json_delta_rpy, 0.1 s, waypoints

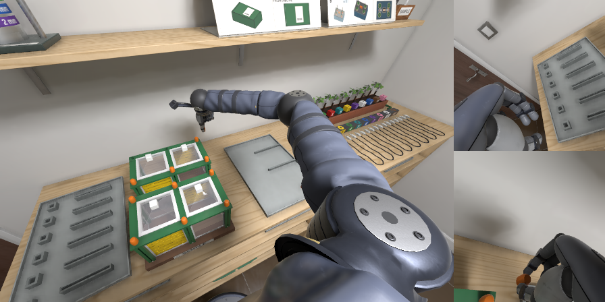R 693 -368 229, 2 -1 -100, 81 -58 2, 6, tips 16 31 124, 16 59 126, 7 45 64, -10 43 57, -21 42 52. L 420 370 351, 0 0 -100, -100 0 0, 18, tips 15 -30 124, 24 -63 125, 6 -64 126, -10 -40 66, -22 -39 59. Base. Head -38 44. Camera 115 -51 694, 57 -45 -69, -62 -78 0

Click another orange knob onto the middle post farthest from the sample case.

{"right": {"position": {"x": 10.6, "y": 93.7, "z": 20.0}, "rotation": {"roll": -0.1, "pitch": 0.0, "yaw": 3.3}, "grip": 0.00, "thumb": {"thumb_x": 0.0, "thumb_y": 6.0, "thumb_z": -1.0}, "index": {"index_x": 1.0, "index_y": -6.0, "index_z": -2.0}, "middle": {"middle_x": 0.0, "middle_y": -1.0, "middle_z": 1.0}, "ring": {"ring_x": 0.0, "ring_y": 0.0, "ring_z": 1.0}, "little": {"little_x": -0.3, "little_y": -0.9, "little_z": 0.6}}, "left": {"position": {"x": -0.7, "y": 0.7, "z": 0.0}, "thumb": {"thumb_x": 0.0, "thumb_y": 0.4, "thumb_z": 0.0}, "index": {"index_x": 0.0, "index_y": -0.1, "index_z": 0.0}, "middle": {"middle_x": 0.0, "middle_y": -0.8, "middle_z": -0.5}, "ring": {"ring_x": -0.1, "ring_y": -1.6, "ring_z": -1.2}, "little": {"little_x": 0.2, "little_y": 0.0, "little_z": -0.3}}, "head": {"pan": 0.1, "tilt": 0.0}}
